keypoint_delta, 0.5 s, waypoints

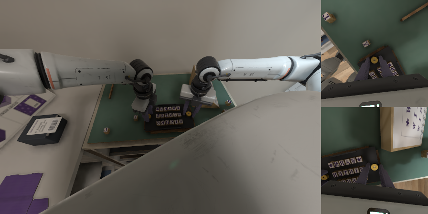R 145 465 285, 0 100 0, 96 0 -28, 35. L -61 465 270, 0 100 0, 31 0 95, 35. Base. Head -28 55. Camera 512, 0 82 57, 100 0 0

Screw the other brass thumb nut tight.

R500500500534500478466499523 L501499500475501467522501534 B500500500 E501500
